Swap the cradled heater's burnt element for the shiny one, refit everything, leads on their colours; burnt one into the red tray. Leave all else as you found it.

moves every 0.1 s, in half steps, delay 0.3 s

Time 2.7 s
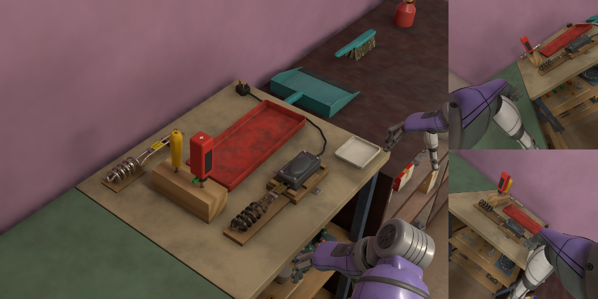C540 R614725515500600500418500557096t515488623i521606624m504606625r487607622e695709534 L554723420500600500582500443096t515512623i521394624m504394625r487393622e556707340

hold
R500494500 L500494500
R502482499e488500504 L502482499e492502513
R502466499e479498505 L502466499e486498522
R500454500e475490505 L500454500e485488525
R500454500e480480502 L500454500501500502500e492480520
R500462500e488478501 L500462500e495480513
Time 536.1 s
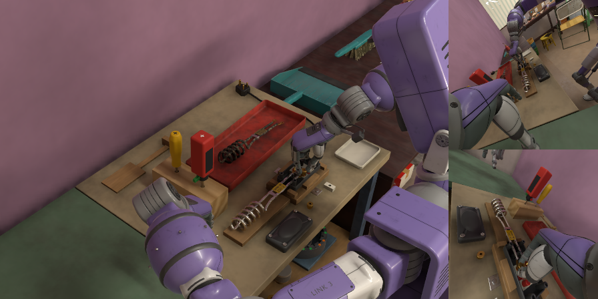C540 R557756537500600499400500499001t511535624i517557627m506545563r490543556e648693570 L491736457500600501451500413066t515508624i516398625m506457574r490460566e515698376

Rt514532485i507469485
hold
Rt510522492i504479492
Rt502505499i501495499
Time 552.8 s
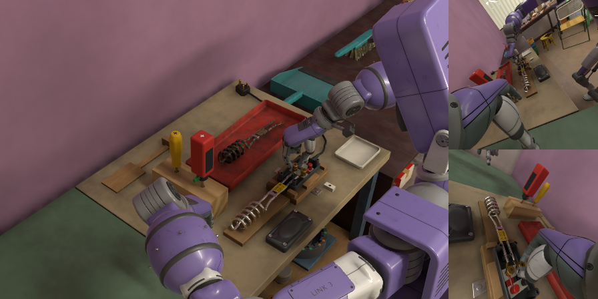C540 R552756542500600500400500497002t515535624i516560625m506545563r490542556e646697570 L491736457500600501451500413066t515508624i516398625m506457574r490460566e514698376

R501500502501428502500i500502500
R499500503501418502500t499498500i500502500
R500500500500410500500
R499500498498410501500
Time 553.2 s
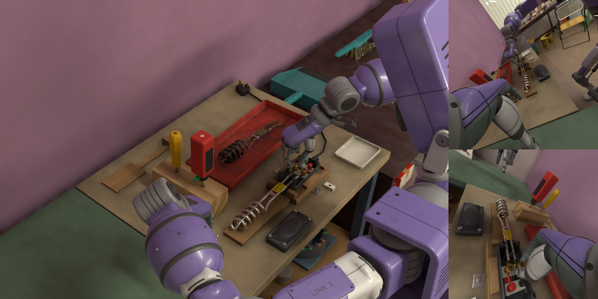C540 R552756542501600500404501473004t515534624i516561625m506545563r490542556e645697570 L491736457500600501451500413066t515508624i516398625m506457574r490460566e514698376

R499500498498408501500e432518493
R500500500500408500500t500498500m500499501r500499502
R500500500501408502500t500497500m500501503r500499505e417502485
R500500500501408502500m500499507r500499505
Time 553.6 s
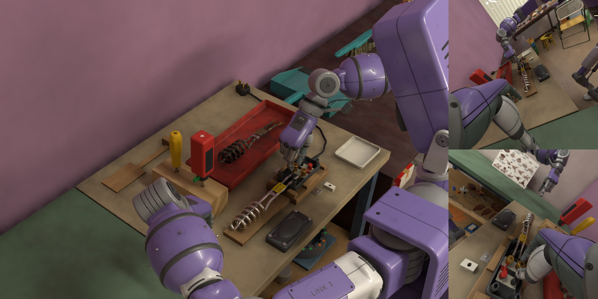C540 R552756542500600500438500422007t515532624i516563625m506545564r490542556e637702570 L491736457500600501451500413066t515508624i516398625m506457574r490460566e514698376

R500500500500412500500i499500500m500499506r500499504
R499500498502438499500i500501500r500499503
Rm500499503r500499503
Rm500500502r500500503
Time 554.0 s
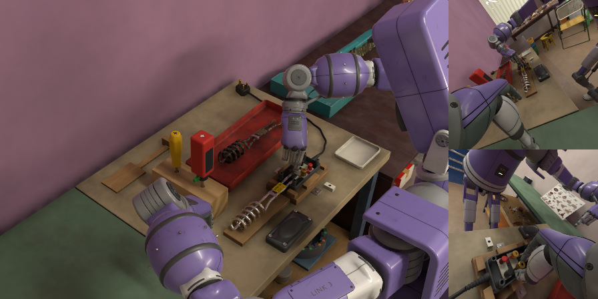C540 R552756542500600500501500400009t515530624i516563625m507545567r490541560e620703566 L491736457500600500451500413066t515508624i516398625m506457574r490460566e514698376

R501500502500500500500m500500502
R501500502m500500502r500500502
Rm500500502
hold
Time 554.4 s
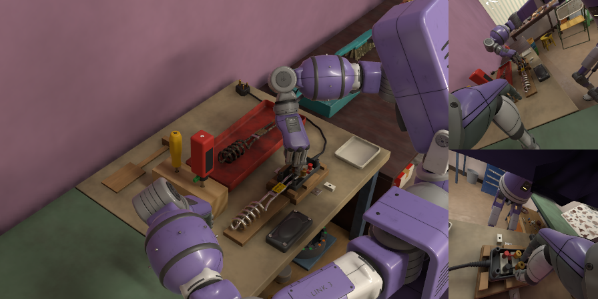C540 R552755542500600500528500404009t515529624i516564625m507543572r490540564e613704564 L491736457500600501451500413066t515508624i516398625m506457574r490460566e514698376

hold
R500502500500502500500t501504500i500497500
R499502498500506500500t501505500
R499500498500510500500t500505500
R500500500500514500500t500504500i500497500
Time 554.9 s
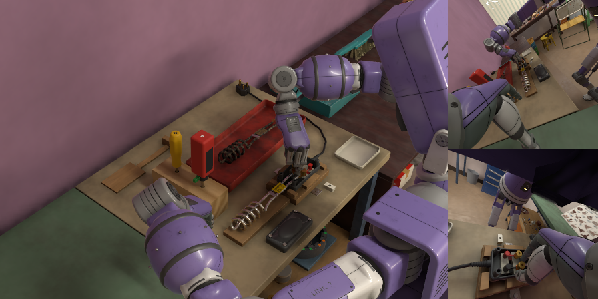C540 R552755542500600500528500404009t515529624i516564625m507543574r490540566e613704564 L491736457500600501451500413066t515508624i516398625m506457574r490460566e514698376

R500500500500524500500t500499500i500497500e520494508
R500500500500538500500t500501500i499500500
R501500502502566499500t501507498i501495498m500500499r500500499
R501500502500594500500t502513496i502490496m500500497r500500497e584496523
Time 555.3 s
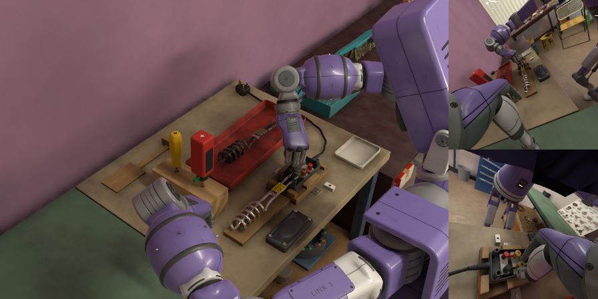C540 R552756542500600500519500402003t515534625i516562625m507543574r490540566e615704564 L491736457500600501451500413066t515508624i516398625m506457574r490460566e514698376

R501500502500608500500t502516495i503486495
R500498500500608500500t502514495i502486495m500500497r500500497
R500498500498600501500m500500497r500500497e575474507
R500498500499592503500m500500497r500500497
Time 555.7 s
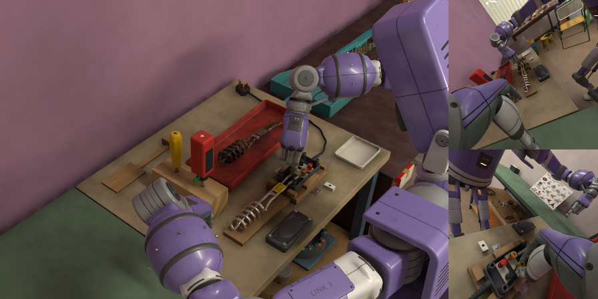C540 R552756542501600501465501406002t515535624i516561625m507543572r490540564e627703568 L491736457500600501451500413066t515508624i516398625m506457574r490460566e514698376

R500500500500584500500m500500497r500500497
R501500497500582500500m500500497r500500497
R501500497500578500500e512512499
R498498501498554501500m500500497r500501498
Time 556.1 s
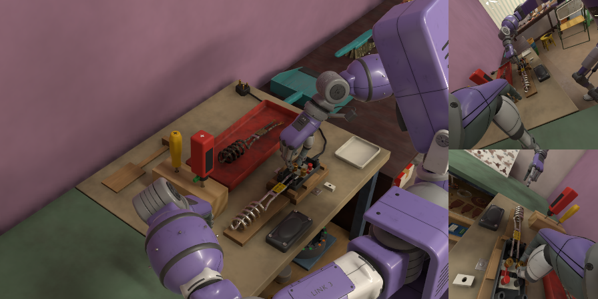C540 R552756542501600501412501453001t515536624i516560625m507543569r490540561e643698570 L491736457500600501451500413066t515508624i516398625m506457574r490460566e515698376

hold
hold
Ri502487496m500501498r500501499
Rt502512496i502489496
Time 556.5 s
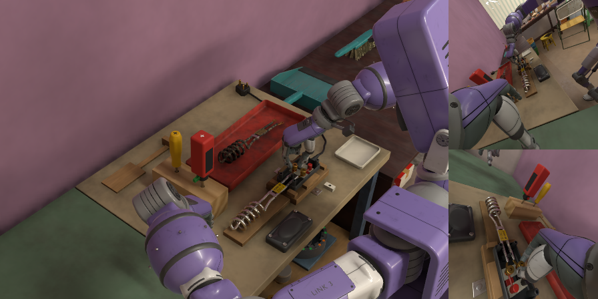C540 R552756542500600500400500497001t515535624i516560625m507544565r490541558e646698570 L491736457500600501451500413066t515508624i516398625m506457574r490460566e515697376

R500500500500488500500t501505499i501495499m500501500
R500500500500472500500t500499500i500501500m500499501r500499501
R500500500500450500500m500499501
R500500500500430500500t499498500i499502500
R500500500500418500500i500501500
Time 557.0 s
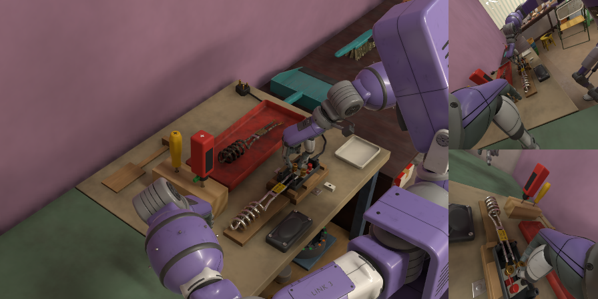C540 R552756542500600500400500494002t515535624i516560625m507544563r490542557e646699570 L491736457500600501451500413066t515508624i516398625m506457574r490460566e515697376

R500500500501414502500
R500500500498410501500
R500500500498408501500i500500499
R499500498500406500500e423512490
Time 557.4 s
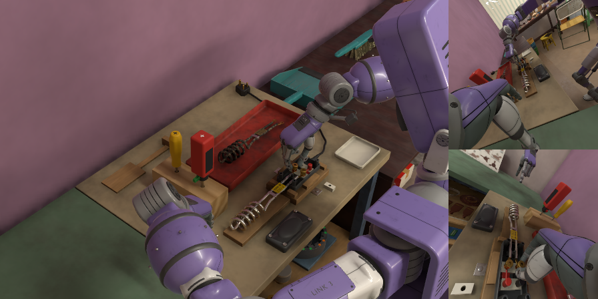C540 R552756542501600500414501450005t515533624i515563625m507544564r490541558e643700570 L491736457500600501451500413066t515508624i516398625m506457574r490460566e515697376

R499500498501408502500
R500500500501410502500
R500500500500410500500t500499500i500499501m500500501e417496475
R500500500502432499500t500497500m500500504r500500503
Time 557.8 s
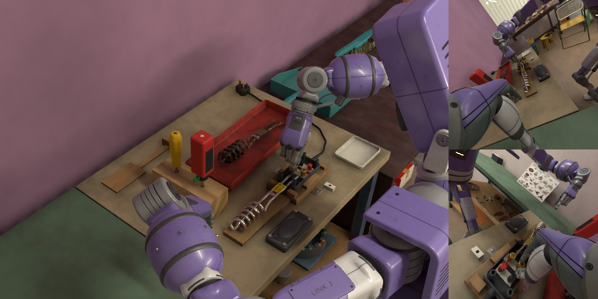C540 R552756542500600500465500406006t515533624i516563624m507544564r490541558e630704569 L491736457500600500451500413066t515508624i516398625m506457574r490460566e514698376

R500500500502470499500i500500501m500500503r500500505
R501502502502492499500m499500507r500499506
Ri499501500r500500505
Ri499500500r500500504
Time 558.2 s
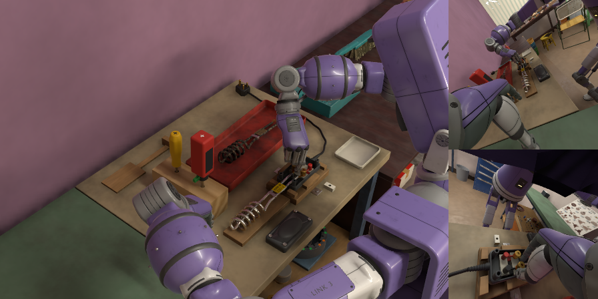C540 R552755542500600499524499403007t515532624i516563625m507543565r490541558e614704564 L491736457500600501451500413066t515508624i516398625m506457574r490460566e515698376

R500500500500502500500t500504500i500495500m500500503
R500500500500504500500
R498500501500508500500t500504500i501494500
R498500501500512500500t500504500i500500499
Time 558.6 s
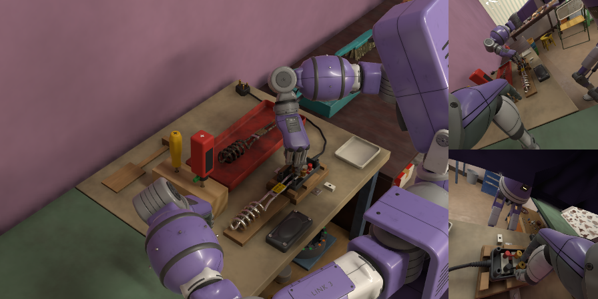C540 R552756542500600500528500404008t515530624i515564625m506543572r490540565e613704563 L491736457500600501451500413066t515508624i516398625m506457574r490460566e514698376

R500500500500520500500t500504500i500500499
R500500500500530500500t500502499i501494498
R500500500500556500500t501507497i502487497m500500498r500500498e549494518
R500502500502584499500t502512495i503482495m500500497r500500497
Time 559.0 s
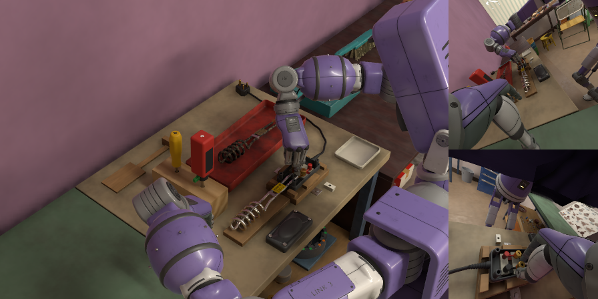C540 R552756542501600500523500403003t515534624i516561626m506543574r490540566e614704564 L491736457500600501451500413066t515508624i516398625m506457574r490460566e515698376

R501500502503602501500t502515495i503482494m500500497
R501500502501608502500m500500497r500500497
R501500502498604501500i502484494m500500497r500500497e582480509
R499500503498596501500t503515495m500500497
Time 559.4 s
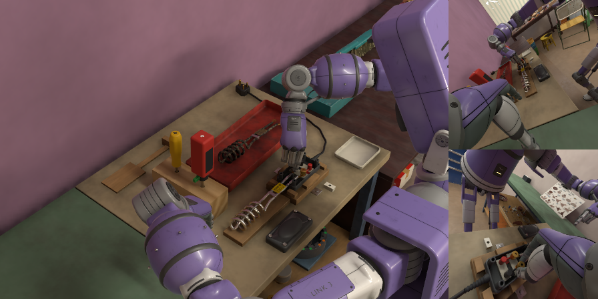C540 R552756542501600500482501402002t515534624i516559626m506543572r490540565e624704567 L491736457500600501451500413066t515508624i516398625m506457574r490460566e514698376

R501500502500586500500m500500497r500500497
R500500500500584500500
R500502500500580500500m500500497r500501497e517500500
R500500500500564500500e507520500
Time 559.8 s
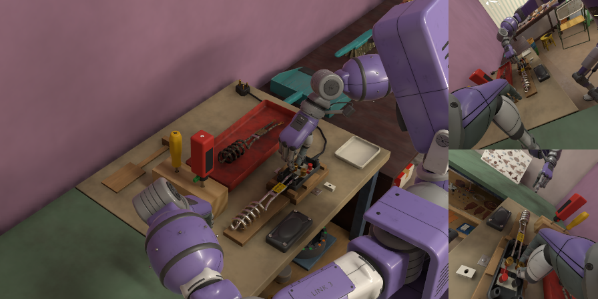C540 R552756542501600500419501441002t515534624i516558626m506543569r490540561e641700570 L491736457500600501451500413066t515508624i516398625m506457574r490460566e515698376

R500500500500534500500m500500497r500501498
hold
R500500500500502500500i502485495m500501498r499501499
hold
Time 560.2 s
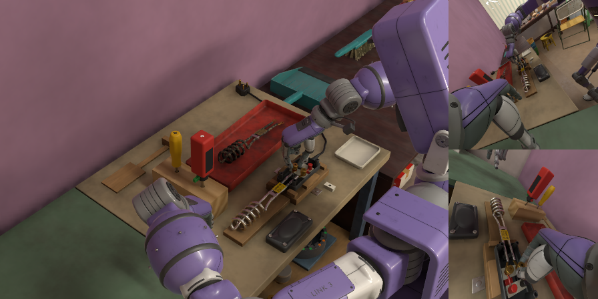C540 R552756542501600500400501493002t515534624i516558625m506543565r490541558e646700570 L491736457500600501451500413066t515508624i516398625m506457574r490460566e514698376

hold
R500500500500484500500t501509497i501492497
R500502500500466500500t500501500i500499500r501500500
R500502500500442500500t500499500i500501500m500499501
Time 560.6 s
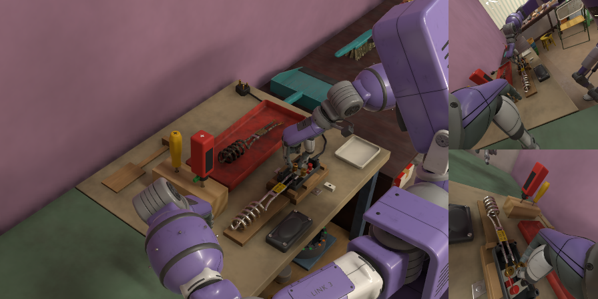C540 R552756542500600500400500498002t515534624i516558626m507544563r490542557e646701570 L491736457500600501451500413066t515508624i516398625m506457574r490460566e514698376

R500500500500424500500t500498500i500501500
R498500501498416501500t499498500i500501500
R498500501498408501500t500498500i500502500
R500498500499408503500t500497500i500503499
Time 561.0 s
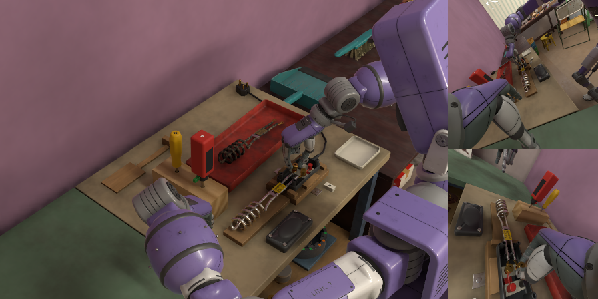C540 R552756542501600500404501474004t515533624i515560626m507544563r490542557e646701570 L491736457500600501451500413066t515508624i516398625m506457574r490460566e514698376

R499498498501408502500t500499500e429510493
R499500498500410500500t500499500m500500501r500499502
R500500500500410500500
R500502500501408502500m500499503r500499505e418498479
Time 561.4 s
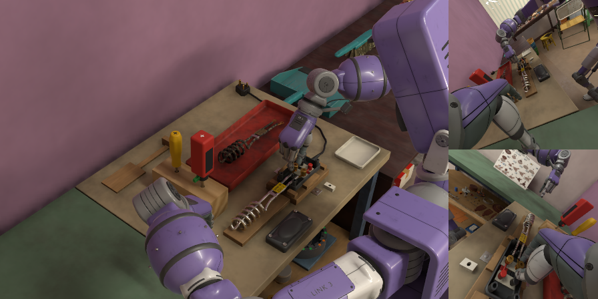C540 R552756542500600500440500420007t515531624i516562626m507544564r490542557e637705569 L491736457500600501451500413066t515508624i516398625m506457574r490460566e514698376

R500502500501414502500m500500506r500499505
R500500500502444499500m500500506r500499505
R500500500502480499500
Rm500500502r500500502
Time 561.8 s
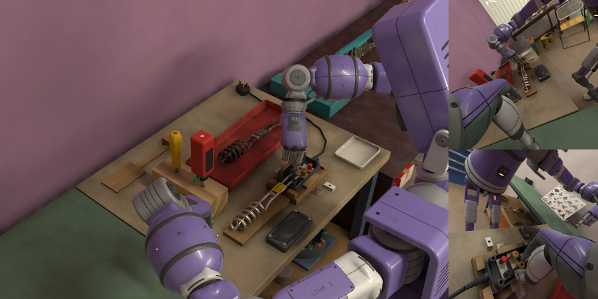C540 R552756542500600499503499400009t515530624i515564625m507543565r490541559e620706566 L491736457500600500451500413066t515508624i516398625m506457574r490460566e514698376

Rm500500502r500500502
Rt500502500i500499500m499501503r500500502
Rt500504500i500496500
R501500502500504500500
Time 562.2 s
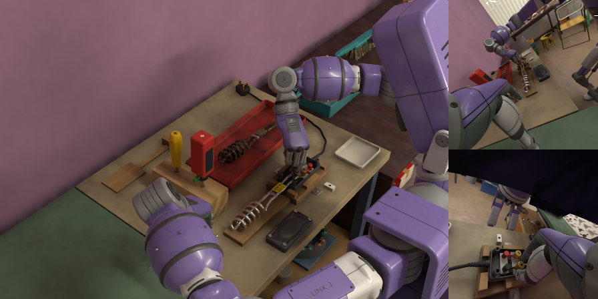C540 R552756542500600499528499404009t515530624i515565625m507543571r490540564e613706563 L491736457500600501451500413066t515508624i516398625m506457574r490460566e514698376

R501500502500508500500t500504500i500496500m500500501
R501502502500514500500t500504500i500499500
R500502500500524500500i500501500
R500500500500536500500t500502499i501496499
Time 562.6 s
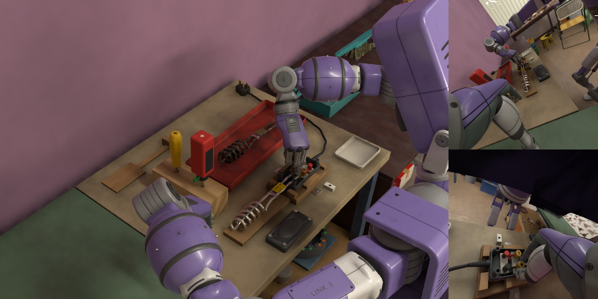C540 R552756542500600500526500404005t515533624i516562625m506544574r490540566e613706564 L491736457500600501451500413066t515508624i516398625m506457574r490460566e514698376

R500500500500564500500t501507497i502489497m500500498r500500498e559496518
R500500500502592499500t501513495i502484494m500500497r500500497
R501500502500606500500t502514495i502484494m500500497
R501500502498608501500i502485495m500500497r500500497e592486514
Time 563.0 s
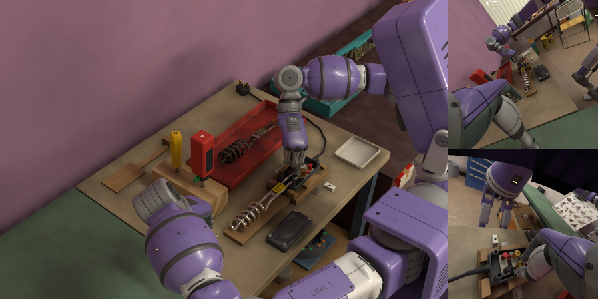C540 R552756542500600500509500400003t515535624i516562626m506544574r490540566e618706565 L491736457500600501451500413066t515508624i516398625m506457574r490460566e514698376

R501498502498604501500m500500497r500500497
R501498502500596500500i502486495m500500497
R500500500500588500500m500500497r500500497
R500500500500586500500
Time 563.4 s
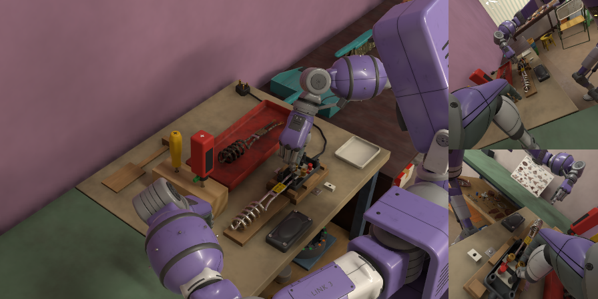C540 R552756542501600500440501420001t515535624i516560625m506544571r490540563e636704569 L491736457500600501451500413066t515508624i516398625m506457574r490460566e515698376

R500500500500580500500m500500497r500501497e512512499
R500500500501554502500
Rm500500497
R498498501500504500500t503514495m500500497r499501499
